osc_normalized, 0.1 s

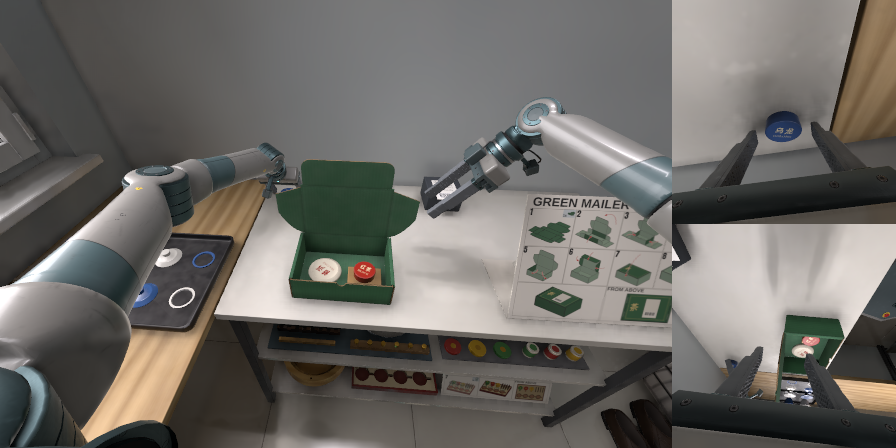R 734 2 214, -11 59 -80, -98 -19 0, 69. L 890 502 26, 55 15 -82, -27 96 0, 89. Base. Head 20 41. Camera 137 31 628, 70 26 -66, 35 -94 0

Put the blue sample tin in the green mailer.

[0.000, 0.000, 0.000, 0.000, 0.000, 0.000, -0.08, 0.000, 0.000, 0.000, 0.000, 0.000, 0.000, -0.39, 0.000, 0.000, 0.000, 0.000, 0.000]
